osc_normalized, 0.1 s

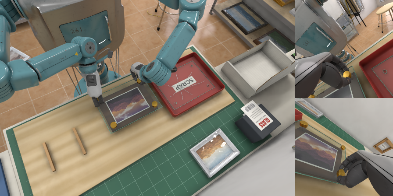R 395 -80 65, -1 1 -100, 93 -37 -1, 17, tips 14 31 124, 24 63 125, 6 63 125. L 398 109 64, -1 -1 -100, 99 16 -1, 16, tips 15 -31 124, 24 -63 125, 6 -62 125. Base. Camera 770 -123 768, -36 28 -89, 51 86 6

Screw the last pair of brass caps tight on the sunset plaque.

[0.000, 0.000, 0.000, 0.005, -0.007, -0.109, 0.96, 0.007, 0.000, 0.000, 0.000, 0.006, 0.001, 0.000, 0.000, 0.000, 0.001, 0.002, 0.001, 0.003, 0.002, -0.108, 0.97, 0.000, 0.000, 0.000, 0.000, 0.000, 0.000, 0.000, 0.000, 0.000, 0.000, 0.000, 0.000]
